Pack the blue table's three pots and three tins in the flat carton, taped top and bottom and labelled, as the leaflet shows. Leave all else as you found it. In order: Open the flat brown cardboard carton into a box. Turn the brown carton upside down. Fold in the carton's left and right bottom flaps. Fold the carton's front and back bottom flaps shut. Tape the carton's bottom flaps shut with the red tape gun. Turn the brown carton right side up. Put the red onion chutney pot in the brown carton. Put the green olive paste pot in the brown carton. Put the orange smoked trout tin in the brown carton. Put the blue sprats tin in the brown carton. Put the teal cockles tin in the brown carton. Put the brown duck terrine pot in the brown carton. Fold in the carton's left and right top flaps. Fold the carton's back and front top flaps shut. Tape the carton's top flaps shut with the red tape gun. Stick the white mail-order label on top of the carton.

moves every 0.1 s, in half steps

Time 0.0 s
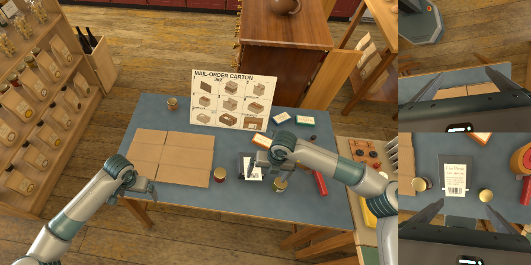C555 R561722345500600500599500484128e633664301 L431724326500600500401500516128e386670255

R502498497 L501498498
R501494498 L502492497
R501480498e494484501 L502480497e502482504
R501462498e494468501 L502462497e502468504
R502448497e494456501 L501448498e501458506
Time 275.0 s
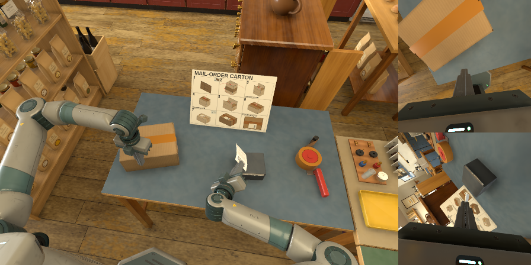C555 R535712358544545577425565505000e575666261 L431714360499600496595500469000e349654377

R437472515497548573500
R435474514498550571500
R436476512496552570500
R436476512495554569500
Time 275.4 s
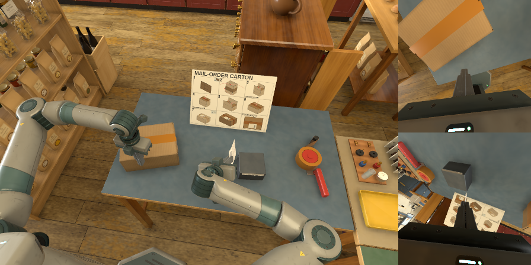C555 R523708361541566563409527531000e569666276 L431714360499600496595500469000e349654377

R436478512495556569500
R433480513494556566500e460496560
R433482513492558565500e464486553
R433480513491558564500e469472546
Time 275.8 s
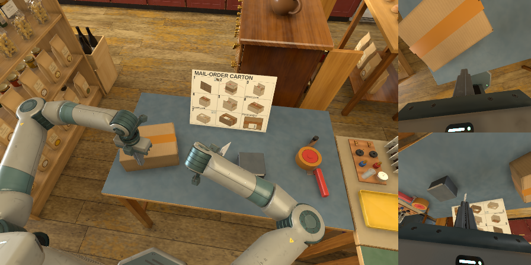C555 R512704364529583548422491562000e562665287 L431714360499600496595500469000e349654377

R433480513491560564500e475474536
R433482513489560563500e477492530
R434484511486558560500e471510531
R437486511484556559500e471520529
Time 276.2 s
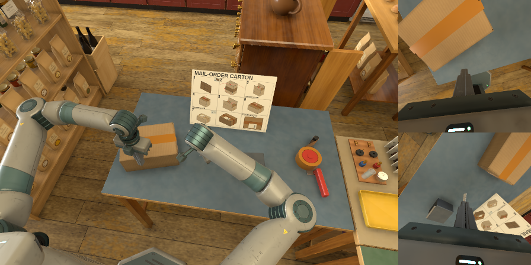C555 R500701367509594534458472586000e557663293 L431714360499600496595500469000e348654377

R436486512481556557500
R434486511478558558500
R432486512475560558500
R431486513472560559500
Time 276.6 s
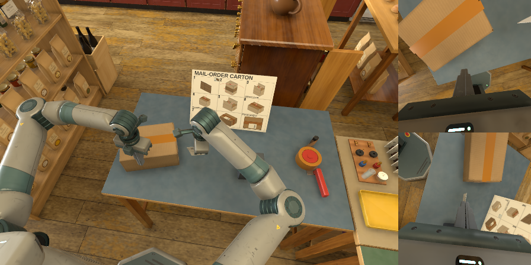C555 R488699370484596523502477597000e552668297 L431714360499600496595500469000e348654377

R431488513470558559500
R431488513468556558500
R433492513464554557500
R432494514461552558500
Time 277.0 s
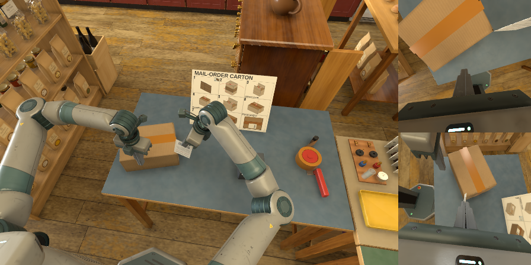C555 R475697373456589515541505591000e548675300 L431714360499600496595500469000e348654377

R432502514458550558500
R434508516455548559500
R434516516452546557500e460586495
R436520517449544557500
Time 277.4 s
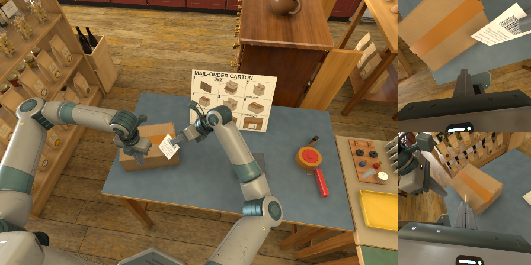C555 R463699376430571510557547568000e542688300 L431714360499600496595500469000e348654377

R436526517446540558500
R436530520446536558500
R437536522445532560500
R439542526444528558500 L500498500
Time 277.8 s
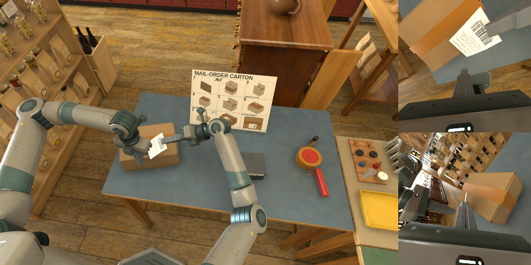C555 R453703380413548508547580538000e533704297 L431714360499600496595500469000e348654377

R443550527446524555500 L495498511500492500500
R450554524450520548500 L485498529500482500500
R467556516468514534500 L470498566500460500500
R483554508483506518500 L457496596500442500500
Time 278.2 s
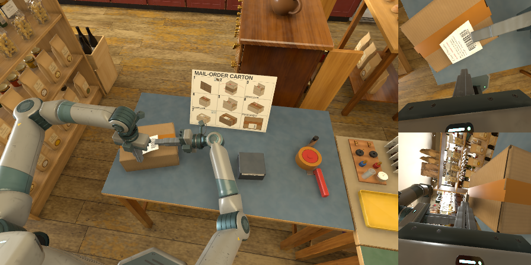C555 R443714385402518511518598500000e521718295 L429714365499600496598500479000e345654376

R494544501 L454496604502438501500
R499534497 L459496588502446501500
R501520496 L476498554502466501500
hold
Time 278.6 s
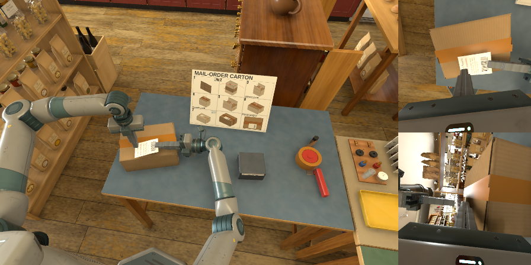C555 R442721386402515511515599498000e519721294 L421714382501600496599500513000e337654375

L501498503
hold
hold
R501498498
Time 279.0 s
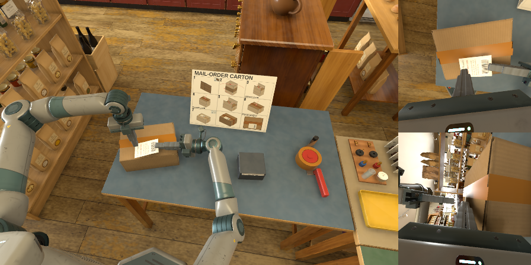C555 R442721385402515511515599498000e519721294 L421714383500600496599500515000e337654375

hold
hold
L505496496
hold
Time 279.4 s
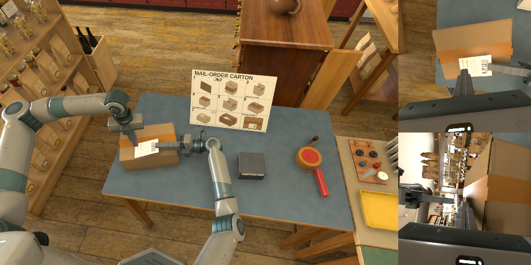C555 R442722386402515511515599498000e519721294 L421714383500600496599500515000e337654375

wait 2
L501498496
hold
L501504496
L502518497
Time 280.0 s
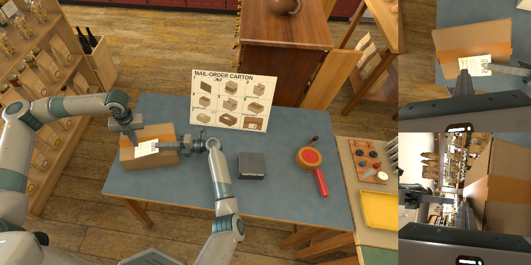C555 R442722385402515511515599498000e519721294 L422714383500600496599500515000e338654375

L504534498
L504546498
L503548499
L504542498
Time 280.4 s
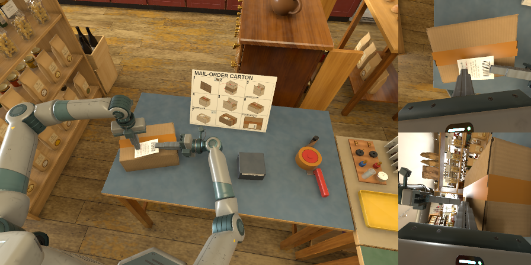C555 R442722386402515511515599498000e519721294 L422721383500600496599500515000e338658375

L502532497
L501524496
L499516497
hold
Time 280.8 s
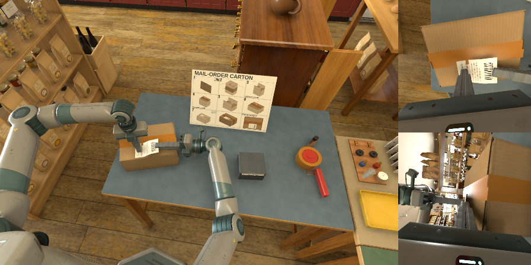C555 R442721385402515511515599498000e519721294 L422726383500600496599500515000e338661374

hold
hold
R502498497500500500516
hold
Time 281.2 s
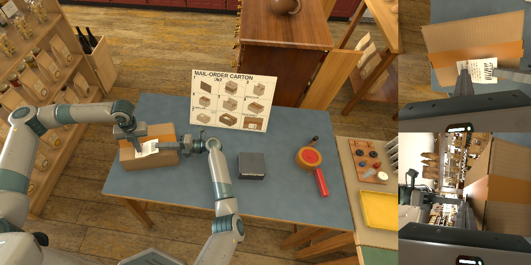C555 R442721385402515511515599498005e519721294 L422726383500600496599500515000e338661374

hold
R499498497
hold
R501498498
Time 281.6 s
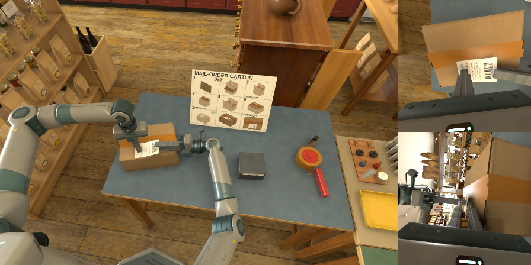C555 R442721385402515511515599498016e519721293 L422726383500600496599500515000e338661374

R509498497
R525498495
R541498494
R551496493
